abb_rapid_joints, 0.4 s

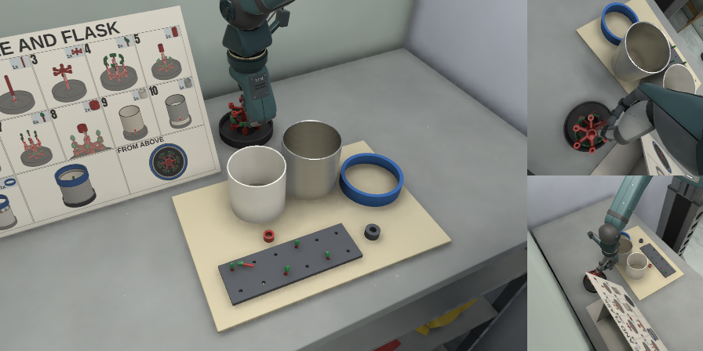R joints -15 74 55 50 -164, 710 152 77, 61 0 -79, -79 1 -61, 1, tips 22 24 125, 20 40 114, 6 40 64. Torso joints 817. Base. Camera 131 447 573, 61 -34 -72, -50 -87 -1
MoveAbsJ [-15.2,74.3,54.6,50.4,-164.3], vmax, fine, tool0;
g_MoveTo 1.1;
Set_thumb [22.1,24.2,125.5];
Set_index [20.0,40.2,113.8];
Set_middle [5.5,40.5,64.2];
Set_torso [816.6];
Set_base [0.0,0.0,0.0];

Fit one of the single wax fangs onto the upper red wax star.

MoveAbsJ [-15.2,75.2,54.1,50.2,-164.3], vmax, fine, tool0;
g_MoveTo 0.0;
Set_thumb [22.4,28.1,124.8];
Set_index [19.9,39.0,113.5];
Set_middle [5.5,40.5,64.3];
Set_base [0.2,0.0,0.0];
